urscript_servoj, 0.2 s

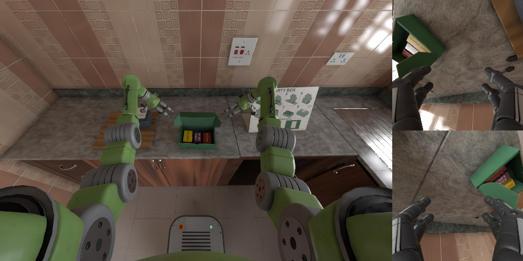R joints 14 41 39 18 66 -111 -103, 713 -224 1053, 22 45 -87, -64 73 22, 100, tips 18 -58 147, 18 58 147, -18 58 147, -18 -57 147. L joints 11 50 22 29 67 -114 -102, 726 201 1051, 18 -46 -87, 69 69 -22, 100, tips 18 58 147, 18 -58 146, -18 -57 147, -18 58 147. Torso joints 796. Base. Head 0 52. Camera 113 0 1635, 61 0 -79, 0 -100 0
servoj([0.2390, 0.7179, 0.6861, 0.3207, 1.1447, -1.9457, -1.7979]) # right
rq_move(52) # right
set_thumb([0.018, -0.058, 0.147]) # right
set_index([0.018, 0.058, 0.147]) # right
set_middle([-0.018, 0.058, 0.147]) # right
set_ring([-0.018, -0.057, 0.147]) # right
servoj([0.1976, 0.8704, 0.3773, 0.5014, 1.1711, -1.9977, -1.7814]) # left
rq_move(53) # left
set_thumb([0.018, 0.058, 0.147]) # left
set_index([0.018, -0.058, 0.146]) # left
set_middle([-0.018, -0.057, 0.147]) # left
set_ring([-0.018, 0.058, 0.147]) # left
set_torso([0.796])
set_base([0.000, 0.000, 0.0000])
set_head([0.0017, 0.9066])

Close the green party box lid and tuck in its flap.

servoj([0.2390, 0.7192, 0.6838, 0.3206, 1.1439, -1.9445, -1.7985]) # right
set_ring([-0.018, -0.058, 0.146]) # right
servoj([0.1975, 0.8734, 0.3740, 0.4998, 1.1703, -1.9961, -1.7834]) # left
set_thumb([0.018, 0.057, 0.147]) # left
set_index([0.018, -0.058, 0.147]) # left
set_middle([-0.018, -0.058, 0.147]) # left
set_base([0.000, 0.000, -0.0002])
